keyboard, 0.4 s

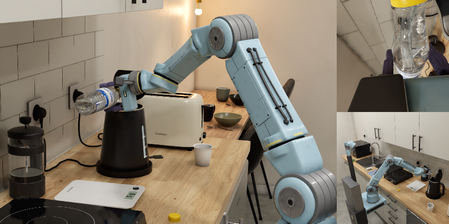R -181 287 1639, -94 21 27, 20 98 -5, 60. Base. Camera 572, 1 21 98, 100 -3 0

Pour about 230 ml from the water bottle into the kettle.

> r2 w1 k1 j1 x9
